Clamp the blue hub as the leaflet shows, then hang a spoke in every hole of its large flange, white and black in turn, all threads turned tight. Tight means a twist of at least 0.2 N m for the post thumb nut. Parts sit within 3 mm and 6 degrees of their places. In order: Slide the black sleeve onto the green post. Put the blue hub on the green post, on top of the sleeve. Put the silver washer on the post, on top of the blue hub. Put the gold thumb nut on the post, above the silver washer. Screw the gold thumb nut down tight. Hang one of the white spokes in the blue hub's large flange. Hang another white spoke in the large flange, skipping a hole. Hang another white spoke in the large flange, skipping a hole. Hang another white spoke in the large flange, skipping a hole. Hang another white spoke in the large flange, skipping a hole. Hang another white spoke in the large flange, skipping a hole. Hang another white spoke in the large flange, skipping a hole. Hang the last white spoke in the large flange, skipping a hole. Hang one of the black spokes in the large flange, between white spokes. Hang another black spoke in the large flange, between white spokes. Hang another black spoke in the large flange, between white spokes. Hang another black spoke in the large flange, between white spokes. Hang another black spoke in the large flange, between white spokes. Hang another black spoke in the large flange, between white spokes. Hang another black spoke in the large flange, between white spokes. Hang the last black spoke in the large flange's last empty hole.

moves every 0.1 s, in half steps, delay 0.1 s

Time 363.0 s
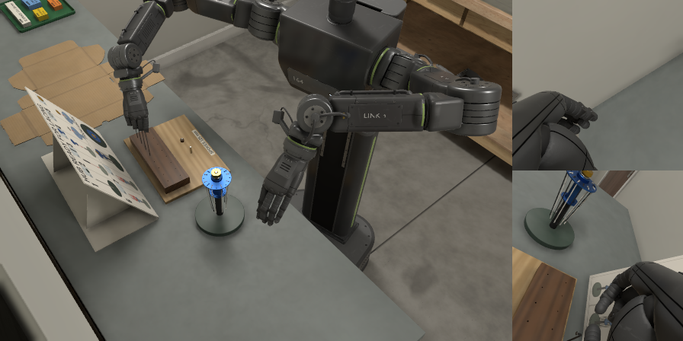C549 R417749502501600500529500404006t514527591i515553592m505537562r492534555l482533550e438693590 L507703402500600500560500580080t513510603i518411604m503410605r489410602l476412586e597657422

hold
hold
hold
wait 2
R504498498
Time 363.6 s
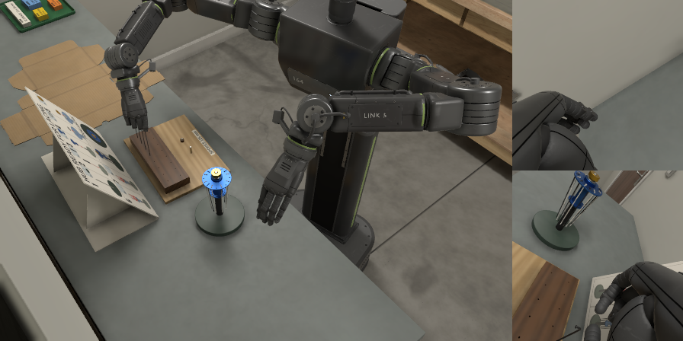C549 R417749502501600500533500405006t514527591i515553592m505537562r492534555l482533550e438693590 L507703402500600500560500580080t513510603i518411604m503410605r489410602l476412586e598656422

hold
hold
hold
hold
R504516502
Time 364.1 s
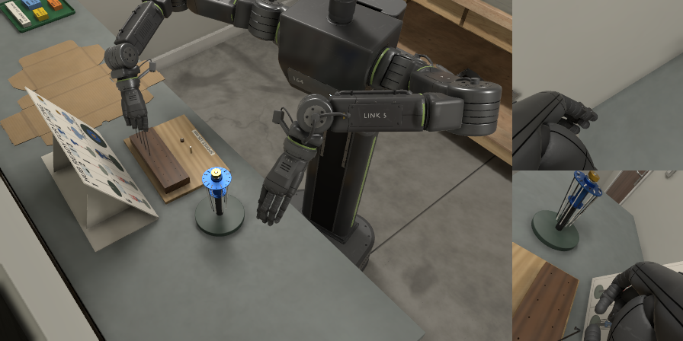C549 R417749502501600500533500405006t514527591i515553592m505537562r492534555l482533550e438693589 L507703402500600500560500580080t513510603i518411604m503410605r489410602l476412586e598656422

R504530502
R504536502
R504530500
R504518500
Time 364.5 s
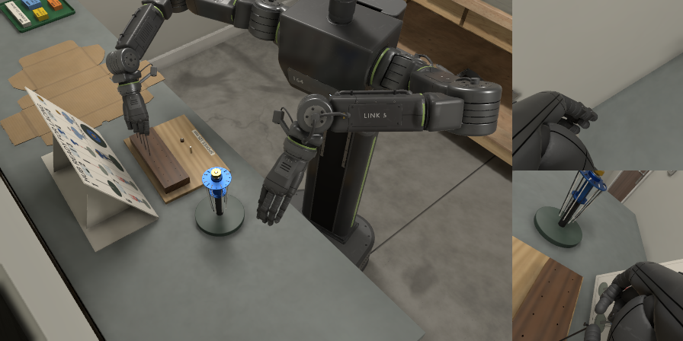C549 R417754502501600500533500405006t514527591i515553592m505537562r492534555l482533550e437694589 L507703402500600500560500580080t513510603i518411604m503410605r489410602l476412586e598656422

hold
hold
R502500502
Rt500504500i500495500
hold
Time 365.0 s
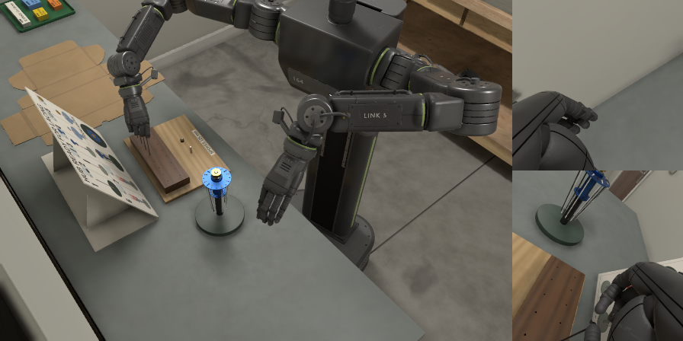C549 R417755502501600500533500405004t514527591i515552592m505537562r492534555l482533550e437694589 L507703402500600500560500580080t513510603i518411604m503410605r489410602l476412586e598656422

Rt500504500i500494500
Rt500503500i501494500
Rt500503500i501494499
Rt500503500
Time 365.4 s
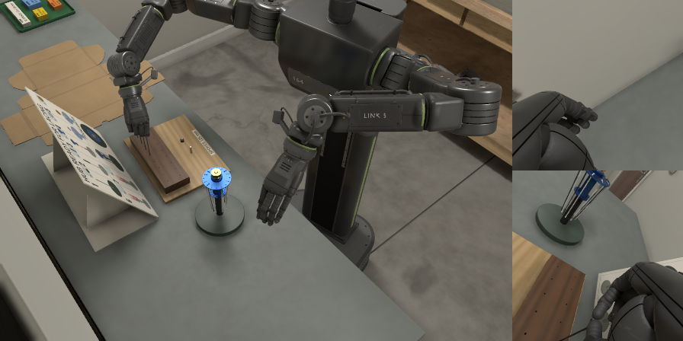C549 R417756502501600500533500405000t514532591i516544592m505537562r492534555l482533550e437694589 L507703402500600500560500580080t513510603i518411604m503410605r489410602l476412586e598656422

Rt500504500
Rt500501499i500498499
R502494500t501503497i501495497m500500499r500500499l500500499
R502486498m500500497r500500497l500500498
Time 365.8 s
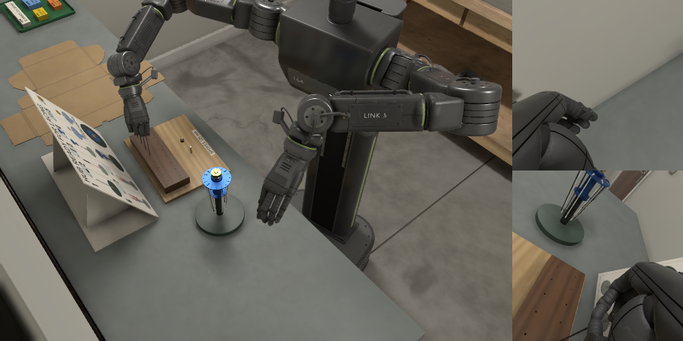C549 R417755502501600500533500405000t514533591i516543592m505537562r492534555l482533550e437694589 L507703402500600500560500580080t513510603i518411604m503410605r489410602l476412586e598656422

R500476498t501505497i501494496
R500470500t501506497m500500497l501500498
R502472500t501507497i501494496m500500497r500500498l501501498
Ri501493496r500500498
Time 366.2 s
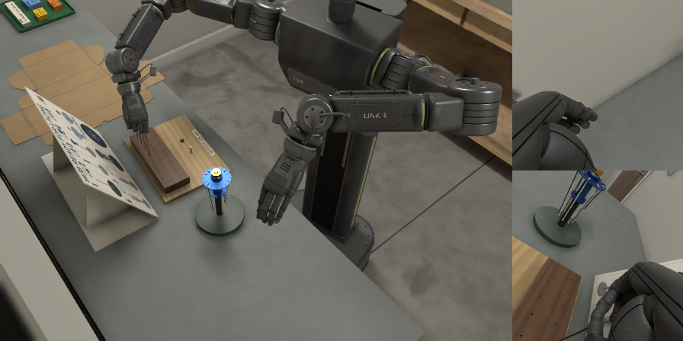C549 R417752502501600500533500405000t514532590i516542592m505537559r492534552l482533547e437693589 L507703402500600500560500580080t513510603i518411604m503410605r489410602l476412586e598656422

Rt502508496i502492495m500500497r500500498l500500498
hold
Rt501507496i500494496m500500498r500500498l500500498
Rt502504498i501496498m500501498
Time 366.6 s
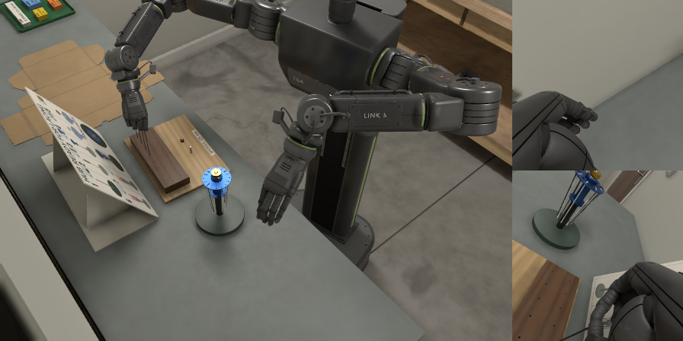C549 R417751502501600500533500405000t514533590i516542592m505537555r492534550l482533545e438693589 L507703402500600500560500580080t513510603i518411604m503410605r489410602l476412586e598656422

R502494502m500500499r500501499l500501499
R502480500m500500501l500501500
R502460500t502505497i501496497m500500501
R504440500
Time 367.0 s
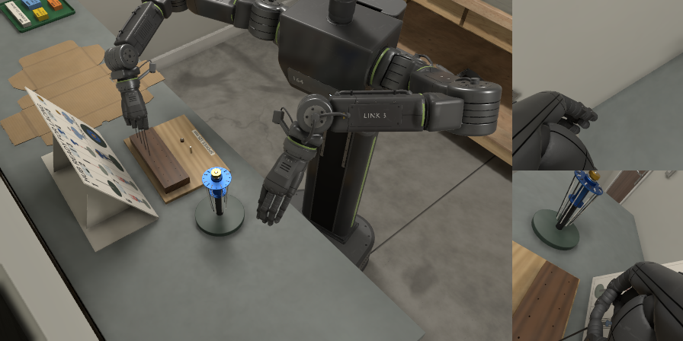C549 R417749502501600500533500405000t514533591i517542592m505537555r492535549l482534544e438693589 L507703402500600500560500580080t513510603i518411604m503410605r489410602l476412586e598656422

R504422502t501507496i500495496m500500499r500501499l500500499
R502400500t501505498i499496498m500500498
R504384498500498500500m500500499
R517378483500492500500t502505497i501495497
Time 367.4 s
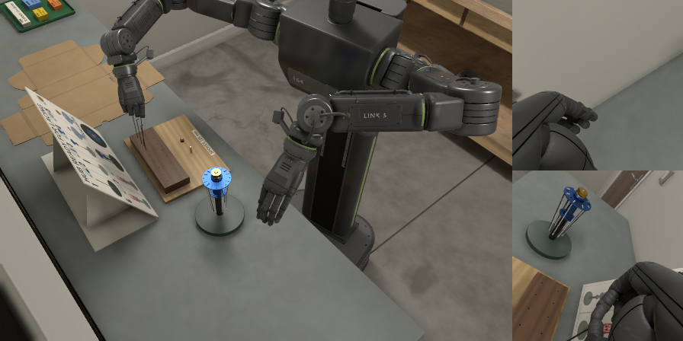C549 R417733502500600500533500406000t514533591i516542592m506537554r492536548l482534543e438692590 L507702402500600500560500580080t513510603i518411604m503410605r489410602l476412586e598656422

R531384461500482500500t502506497e481460457
R552410434500470500500t502507496i501494496r499501499e474450437
R567436414500460500500e471438415
R581456403500456500500t502508495i501493495m500500499l500501500
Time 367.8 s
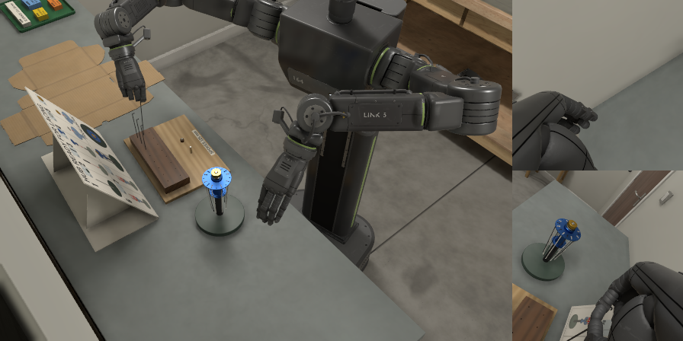C549 R422718495500600500543500410000t514533591i516542592m506537554r491536548l482534543e436687585 L507703402500600500560500580080t513510603i518411604m503410605r489410602l476412586e597656422

R589464403500454500500t502509495i501492495
R597468405498454500500
R603470412498454500500i500492495
R609472418498454498500e496462396
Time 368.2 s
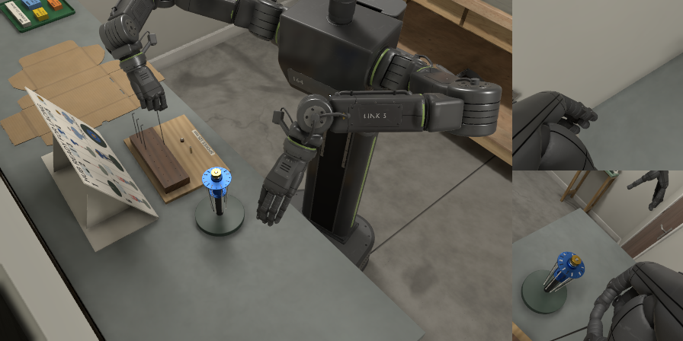C549 R439711476500600500568501427000t514533591i517542592m506537553r491536547l481535543e431676564 L507703402500600500560500580080t513510603i518411604m503410605r489410602l476412586e598657422

R613470422498454498500e504460394
R617472428498454498500e510464396
R622472436498454500500e514470394
R624476440498454500500e520474395
